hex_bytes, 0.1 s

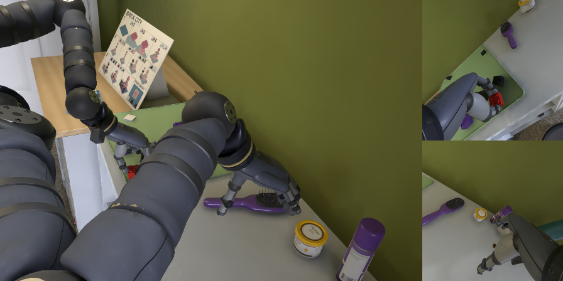R 114 441 465, 0 100 0, 96 0 28, 96, tips 15 -12 123, 21 106 124, 4 106 125, -13 107 122, -28 104 102. L -151 603 743, 0 100 0, -94 0 -35, 25, tips 14 -27 124, 25 -67 125, 8 -68 125, -9 -41 58, -21 -40 53. Base. Camera 1492, 5 56 83, 100 -9 0

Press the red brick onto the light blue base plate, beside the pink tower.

80080080080080080000080080080080080080080080080080080080080080080074777B785801800775E3E8008008008008008007FD80C7F97FB7F67F4800800800800800800
